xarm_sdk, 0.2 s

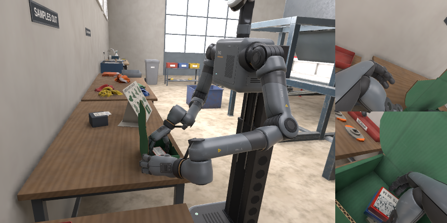R 466 40 47, 1 0 -100, 98 20 1, 77, tips 17 0 124, 28 93 125, 6 93 125, -17 93 121. L 532 275 153, 1 -94 -34, -100 -1 -1, 47, tips 17 -15 123, 26 -78 125, 6 -79 125, -15 -79 121. Base. Camera 671 975 563, -24 -92 -30, -97 24 4
right.set_servo_cartesian([465.9, 40.1, 46.8, 179.7, 0.3, 101.7])
right.set_gripper_position(683)
right.move_thumb(16.7, -0.4, 123.8)
right.move_index(27.8, 93.0, 124.8)
right.move_middle(5.6, 93.4, 124.7)
right.move_ring(-16.8, 93.4, 121.1)
left.set_servo_cartesian([532.2, 274.9, 153.2, -178.5, -70.1, -90.8])
left.set_gripper_position(412)
left.move_thumb(17.0, -15.4, 123.4)
left.move_index(26.4, -78.1, 124.8)
left.move_middle(5.6, -78.6, 124.7)
left.move_ring(-15.4, -78.7, 121.5)
base.move(0.0, 0.0, 0.0)

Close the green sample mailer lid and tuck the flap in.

right.set_servo_cartesian([465.9, 39.0, 62.9, 182.5, 0.5, 100.2])
right.set_gripper_position(688)
right.move_thumb(16.8, -0.5, 123.8)
right.move_index(27.7, 93.3, 124.8)
right.move_middle(5.6, 93.2, 124.6)
right.move_ring(-16.7, 93.6, 121.1)
left.set_gripper_position(415)
left.move_thumb(17.1, -15.2, 123.4)
left.move_index(26.4, -78.5, 125.4)
left.move_middle(5.6, -78.2, 124.7)
left.move_ring(-15.9, -79.0, 121.5)
